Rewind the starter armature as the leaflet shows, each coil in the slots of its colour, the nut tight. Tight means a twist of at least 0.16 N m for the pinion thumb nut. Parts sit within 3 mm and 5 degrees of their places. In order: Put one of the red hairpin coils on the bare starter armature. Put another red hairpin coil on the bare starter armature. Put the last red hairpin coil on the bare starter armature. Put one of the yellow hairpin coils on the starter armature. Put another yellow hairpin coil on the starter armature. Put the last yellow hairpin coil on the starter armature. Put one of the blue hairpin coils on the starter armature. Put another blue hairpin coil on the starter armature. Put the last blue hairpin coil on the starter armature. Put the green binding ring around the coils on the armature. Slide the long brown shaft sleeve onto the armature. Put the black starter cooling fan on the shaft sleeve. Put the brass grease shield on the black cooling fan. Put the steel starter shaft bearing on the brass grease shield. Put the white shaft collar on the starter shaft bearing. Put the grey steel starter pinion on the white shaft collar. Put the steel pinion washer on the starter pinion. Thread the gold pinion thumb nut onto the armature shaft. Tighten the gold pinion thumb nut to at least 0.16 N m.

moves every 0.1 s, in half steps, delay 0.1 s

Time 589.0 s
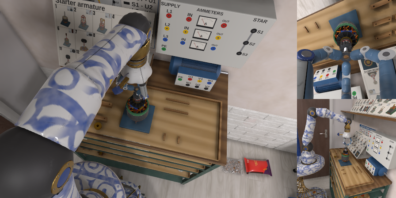C561 R495641335502600500454500589017t500483633i514508633m485508633e465564260

R500510500
R500510500
R500512500
R500512500
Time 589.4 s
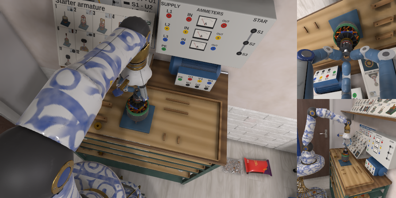C561 R496643335502600500454500589017t500483633i515508633m485508632e465564261

R500510500
R500506500
R500506500
hold
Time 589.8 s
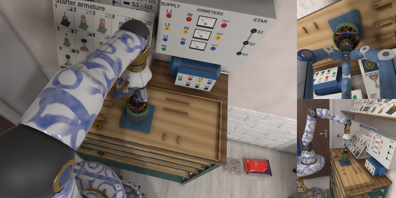C561 R496645335502600500454500589017t500483633i515508633m485508632e465564261

hold
hold
R500504500
R500510500
R500512500
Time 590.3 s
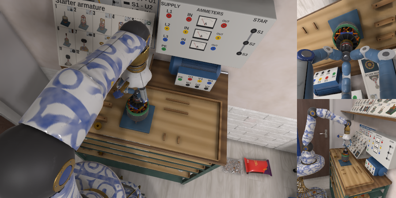C561 R495646335502600500454500589017t500483633i515508633m485508632e465564261

R500508500t500502499i497498498m503498498
Rt500501499i499499499m501499499
Rt500499500i501500500m499500500
Rt500498500i501501500m499501500
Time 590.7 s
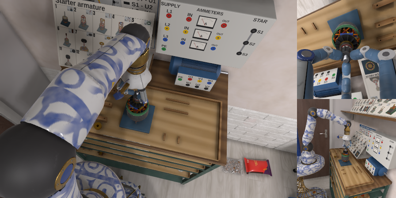C561 R495647335502600500454500589018t500483633i515508633m485508632e465564262

Rt500498500i502501500m498502500
Rt500496500i505503500m496503500
Ri504503500
hold
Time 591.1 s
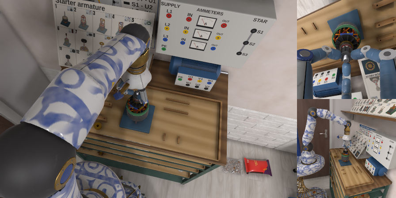C561 R495647335502600500454500589026t500479633i518510633m482511632e465564262

Rt500499500
hold
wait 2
R498482501t500495500i504502499m495502500
R489466499t500489501i509505501m491505501
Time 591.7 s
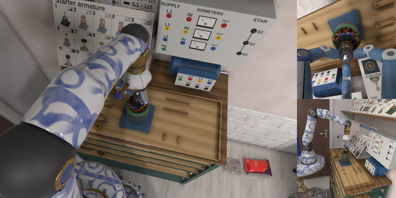C561 R495647335502600500454501589028t500478633i520511633m481511632e465564261

R457472495t500487505i513508507m487508507
R425492491499502498500t500484513i512507512m488507512
R407522479496508493500t500486512i510506510m491505510
R404546468493514488500i508504507m492505507
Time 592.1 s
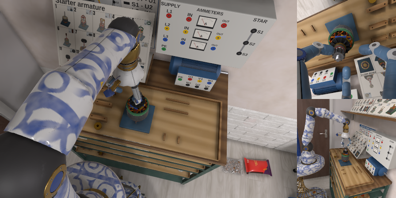C561 R485643334503600500455501589062t500460642i534520642m466519642e461563257

R414566457490524478500t500496502
R426578456490532472500
R441590456489536468500
R456598460491536467500
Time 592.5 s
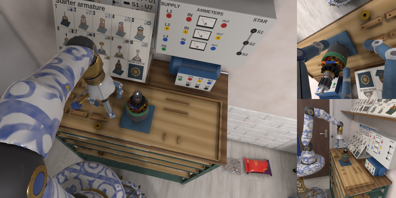C561 R468658325519598492474513596076t500454647i540523647m460523646e457563258

R471596470494530471500
R480588480496522476500
R491568490498516484500
R497548497500510492500
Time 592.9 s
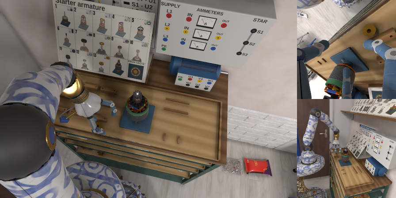C561 R462677319536591481497522598076t500454646i540523647m460523647e456567273

R499524498
hold
hold
hold
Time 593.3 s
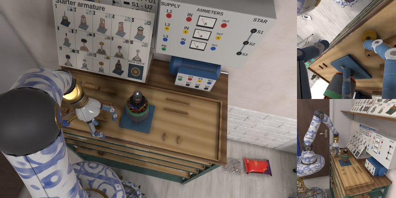C561 R462682319537591480500521598076t500454646i540523647m460523647e456568276

R500502500
R498506501
R499510502
R501512502
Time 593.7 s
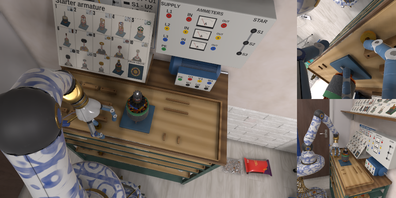C561 R462683319537591480500521598076t500454646i540523647m460523647e456569277

R500510500
R500508500
R500508500
R500510500
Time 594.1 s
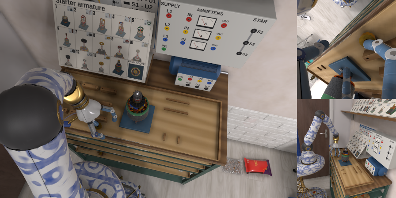C561 R462685319537591480500521598076t500454646i540523647m460523647e456569278

R500500500
Ri501501500
hold
hold
hold
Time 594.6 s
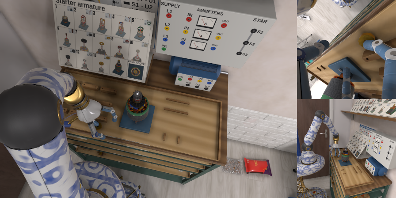C561 R462685319537591480500521598076t500454646i540523646m460523647e456569278

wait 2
R499500498
R498504494
R500504492
R505504488
R509502487499500498500i503499501
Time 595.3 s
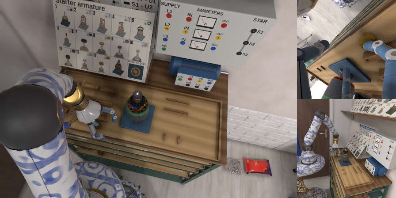C561 R462686318537591481500521598075t500454646i538524646m460523647e456569278

R511500487i502499501
R511502487i502499501
R511502487
R508502490
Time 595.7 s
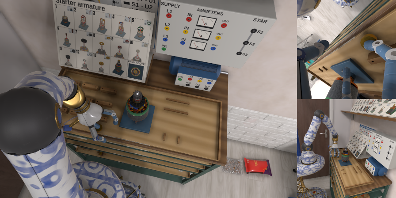C561 R464686316537591481500521598076t500454646i539524646m460523647e456568276

R505502495i502498501
hold
hold
R503492497
R502482499500500500500i502497500
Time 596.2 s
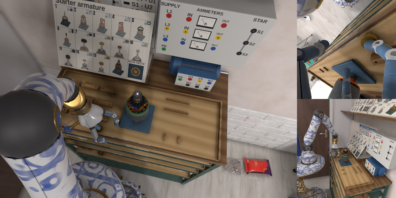C561 R465685315537591481500521598077t500454646i541523647m460523647e457568275

R491472505505502509500
R480472511510502520500i499500499
R473492515517504531500i499501500
R469518517520504536500t500503499i497500499m502498499
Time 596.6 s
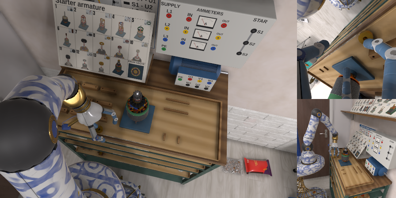C561 R462681316528595485499516599076t500454646i541522647m460523647e457565267

R476534513518504537500t500508494i492497493m507495493
R486540508517504533500t500511490i489495488m510494488
R497534503513504524500t500512488i489494488m510494488
R500524500507502512500t500510492i491495493m509495493
